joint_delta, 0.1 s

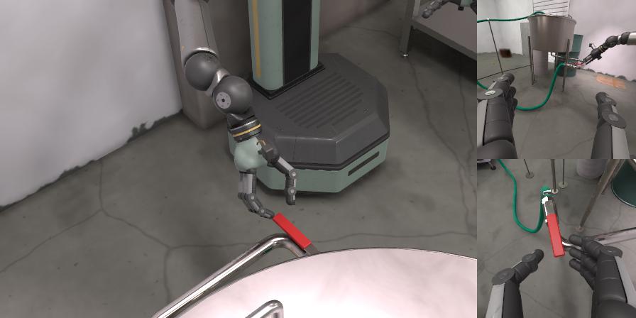R joints -10 31 28 87 -44 -34 128, 520 -565 612, 66 -9 -75, -14 -99 0, 41, tips 0 -30 145, 23 28 146, 0 28 146, -23 28 146. L joints -18 44 -23 107 -20 25 110, 418 98 698, 52 -85 -7, -85 -52 -1, 126, tips 0 76 145, 23 -74 147, 0 -74 147, -23 -74 147. Torso joints 605. Camera 1093 -1019 1530, -57 37 -73, 61 79 -7

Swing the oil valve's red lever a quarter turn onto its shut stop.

R530498473451532511468491t500508498i500496499m500496499r500496499
